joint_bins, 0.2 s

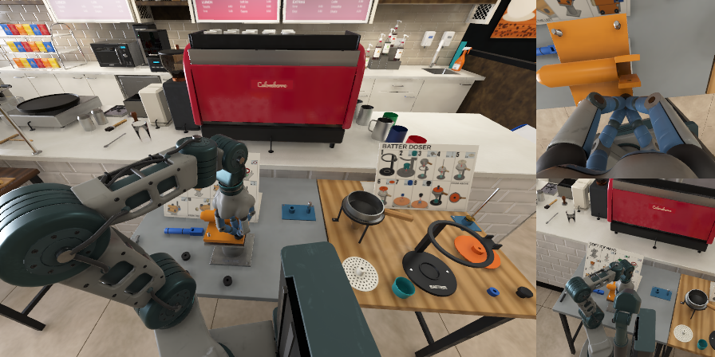R joints 63 73 -19 123 -1 77 107, -32 -313 218, 0 0 -100, -47 88 0, 7, tips 0 -13 157, 13 0 158, 0 13 158, -12 0 158. Torso joints 561. Base. Head -98 39. Camera -71 78 723, -10 -77 -64, -99 13 0

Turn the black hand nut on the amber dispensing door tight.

143 109 119 135 129 130 50 8 128 128 128 128 128 128 128 128 128 128 128 128 127 128 128 128 128 128
